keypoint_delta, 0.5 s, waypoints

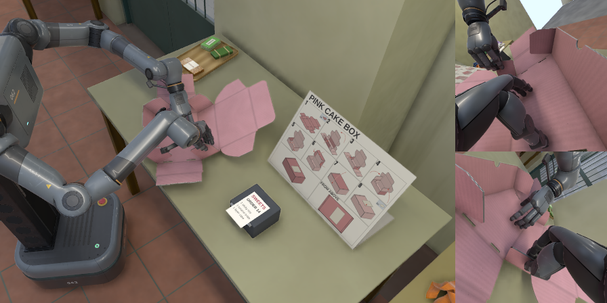R -81 1025 868, 39 92 5, -12 0 99, 0, tips 16 37 123, 24 50 125, 6 51 123, -13 48 121. L -180 1090 1023, 4 100 -2, -36 3 93, 96, tips 16 9 122, 29 -102 124, 6 -103 125, -18 -103 121. Base. Camera 1107, 0 77 63, 100 0 0

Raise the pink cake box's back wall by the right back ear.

R438528493568455509568455509t505521492i499484493m500495498r500500500 L503522499493496504492505513t501495501i500499500m500499502r500500500 B500500500
